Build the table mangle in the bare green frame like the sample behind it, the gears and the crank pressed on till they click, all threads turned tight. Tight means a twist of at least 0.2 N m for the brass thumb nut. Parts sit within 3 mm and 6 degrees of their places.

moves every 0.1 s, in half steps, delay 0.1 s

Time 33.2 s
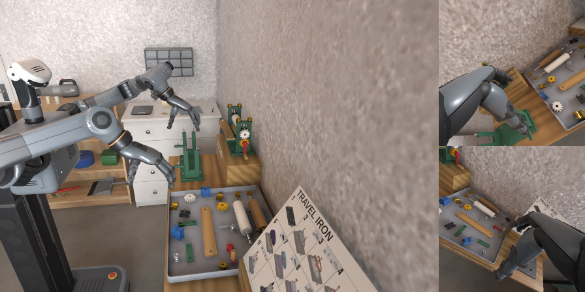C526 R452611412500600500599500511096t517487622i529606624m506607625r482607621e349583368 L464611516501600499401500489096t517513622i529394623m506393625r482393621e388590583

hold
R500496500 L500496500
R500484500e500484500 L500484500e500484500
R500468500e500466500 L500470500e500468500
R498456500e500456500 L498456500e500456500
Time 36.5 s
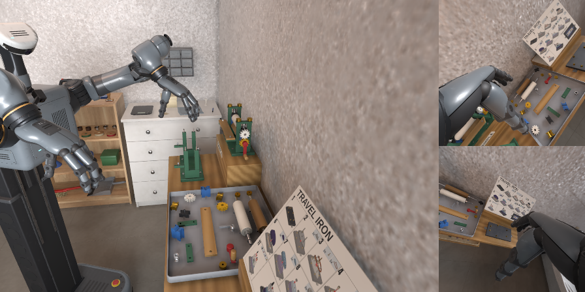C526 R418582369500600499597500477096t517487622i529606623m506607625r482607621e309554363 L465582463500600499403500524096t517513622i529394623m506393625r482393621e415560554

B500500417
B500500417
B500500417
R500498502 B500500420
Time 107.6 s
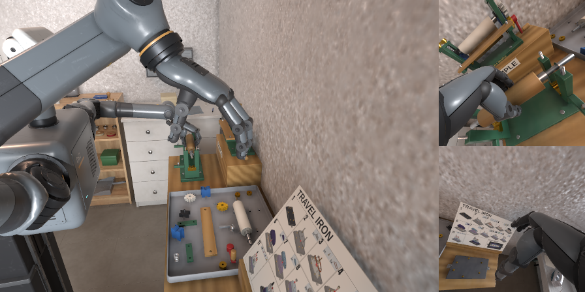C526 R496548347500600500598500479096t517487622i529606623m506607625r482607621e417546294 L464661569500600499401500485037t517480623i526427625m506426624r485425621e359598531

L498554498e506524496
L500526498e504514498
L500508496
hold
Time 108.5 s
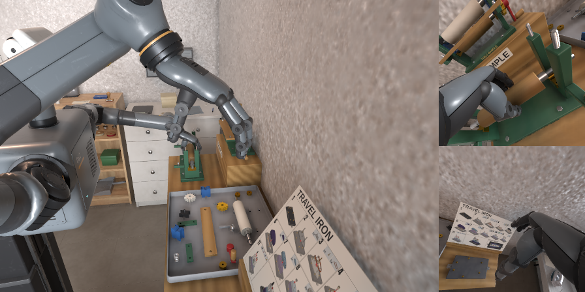C526 R496548347500600500598500479096t517487622i529606623m506607625r482607621e417546294 L464673569500600500401500485037t517480623i526427625m506426624r485425621e361604530

L498498498
L496502496498500500500
L496504496
L496506498
L498504500
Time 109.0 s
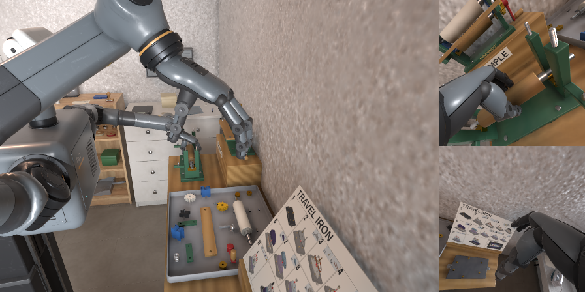C526 R496548347500600500598500479096t517487622i529606623m506607625r482607621e417546294 L464674569500600499401500485037t517480623i526427625m506426624r485425621e361604530

L500500502
L500498502
L500502500502500500500
L500504498504500500500
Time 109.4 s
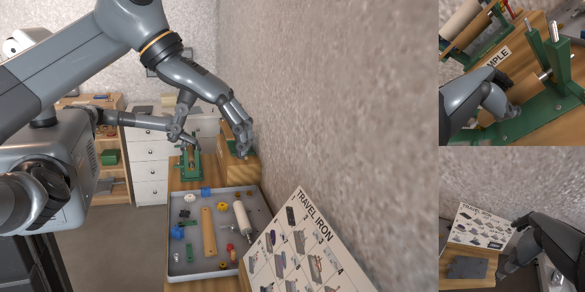C526 R496548347500600500598500479096t517487622i529606623m506607625r482607621e417546294 L464675569500600498401500485037t517480623i526427625m506426624r485425621e361605530

L500506498504500500500
L498506498
L500492500500500500500
hold
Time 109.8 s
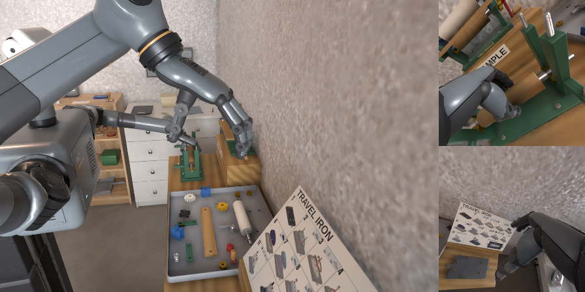C526 R496548347500600500598500479096t517487622i529606623m506607625r482607621e417546294 L464676569500600500401500485037t517480623i526427625m506426624r485426621e361606530

hold
hold
hold
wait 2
L500498498
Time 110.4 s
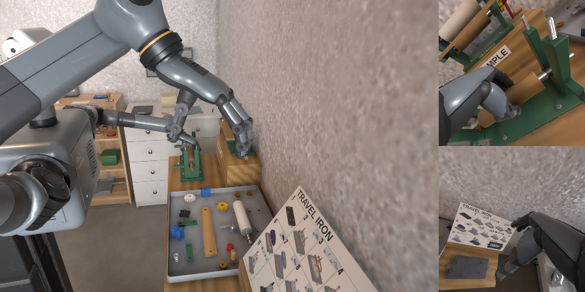C526 R496548347500600500598500479096t517487622i529606623m506607625r482607621e417546294 L464675569500600500401500485037t517480623i526427625m506426624r485425621e361605530

Lt503475493r500503500
hold
L500496496
L500498496502500500500
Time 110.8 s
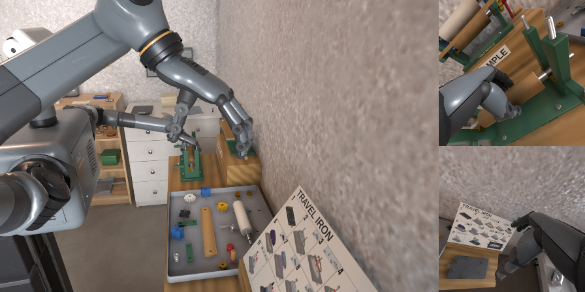C526 R496548347500600500598500479096t517487622i529606623m506607625r482607621e417546294 L464676569500600500401500485037t517480623i526427625m506426624r485425621e361605530

hold
L498498500
L498498500
L498498502
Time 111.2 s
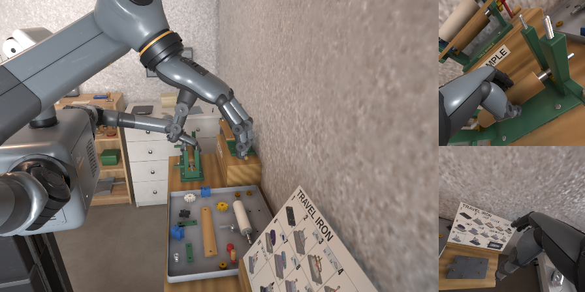C526 R496548347500600500598500479096t517487622i529606623m506607625r482607621e417546294 L464676569500600501401500485037t517480623i526427625m506426624r485425621e361605530

L500498502
L500498502
L500500502
L500498502
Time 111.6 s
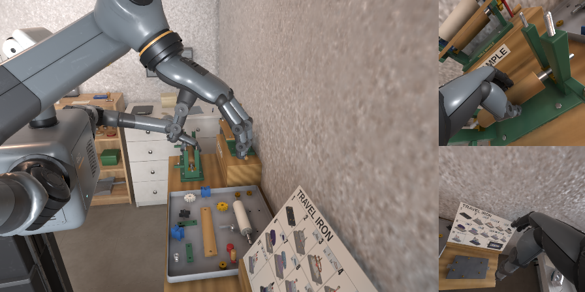C526 R496548347500600500598500479096t517487622i529606623m506607625r482607621e417546294 L464676569500600501401500485037t517480623i526427625m506426624r485425621e361605530

L498498502
hold
L500498500
hold
L500498498
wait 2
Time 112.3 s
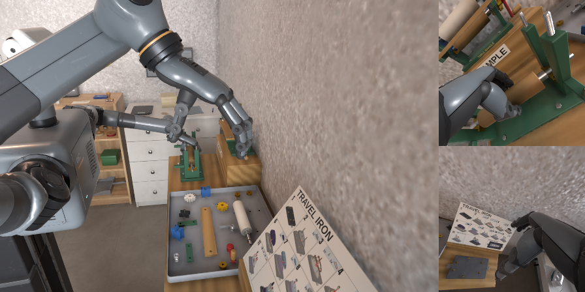C526 R496548347500600500598500479096t517487622i529606623m506607625r482607621e417546294 L464676569500600501401500485037t517480623i526427625m506426624r485425621e361606530

L500500500t501486497i500508498m500504499r500502500
Lt500499500i500501500m500501500r500501500
Lt500501500i500499500m500499500r500499500
Lt500501500i500498500m500498500r500498500
Lt500501500i500498500m500498500r500497500
Lt500502500i500497500m500497500r500497500
Lt500506500i500495500m500495500r500495500
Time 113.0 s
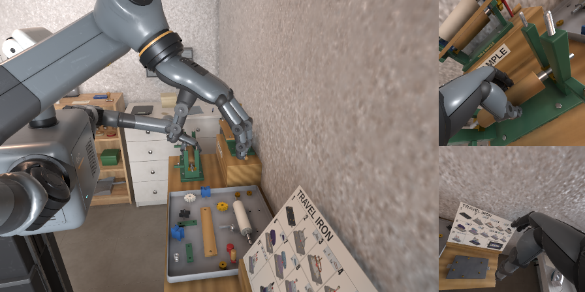C526 R496548347500600500598500479096t517487622i529606623m506607625r482607621e417546294 L464677569500600501401500485043t517482623i526424625m506424624r485423621e361606530

Lt500505500i500496500m500497500r500497500
Lt500503500
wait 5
L500502498
hold
